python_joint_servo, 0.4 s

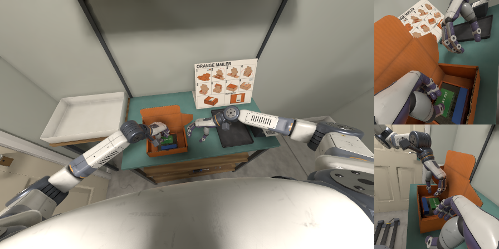R joints 42 54 -73 102 111 -39 -33, 409 -100 971, -34 39 -86, 52 83 17, 49, tips 15 14 124, 21 79 125, 4 79 126, -13 80 121, -28 82 109. L joints 26 39 -56 113 38 -56 18, 446 68 947, -6 -9 -99, -75 67 -1, 16, tips 15 -31 124, 21 -62 125, 4 -62 125, -12 -63 121, -28 -65 109. Torso joints 870. Base. Head -9 57. Camera 119 -11 1568, 53 -8 -84, -15 -99 0
right.servo_j([0.736, 0.934, -1.283, 1.783, 1.929, -0.677, -0.577])
right.gripper.move(0.049)
right.move_thumb(0.015, 0.014, 0.124)
right.move_index(0.021, 0.079, 0.125)
right.move_middle(0.004, 0.079, 0.126)
right.move_ring(-0.013, 0.080, 0.121)
right.move_little(-0.028, 0.082, 0.109)
left.servo_j([0.462, 0.680, -0.970, 1.965, 0.670, -0.981, 0.319])
left.gripper.move(0.016)
left.move_thumb(0.015, -0.031, 0.124)
left.move_index(0.021, -0.062, 0.125)
left.move_middle(0.004, -0.062, 0.125)
left.move_ring(-0.012, -0.063, 0.121)
left.move_little(-0.028, -0.065, 0.109)
torso.move(0.870)
base.move(0.000, 0.000, 0.000)
head.move(-0.151, 1.001)

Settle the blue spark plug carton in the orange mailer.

right.servo_j([0.637, 0.960, -1.131, 1.574, 2.241, -0.781, -0.660])
right.gripper.move(0.050)
left.servo_j([0.450, 0.620, -1.031, 1.841, 0.554, -0.919, 0.246])
left.move_ring(-0.012, -0.062, 0.121)
left.move_little(-0.027, -0.065, 0.109)
head.move(-0.150, 1.000)
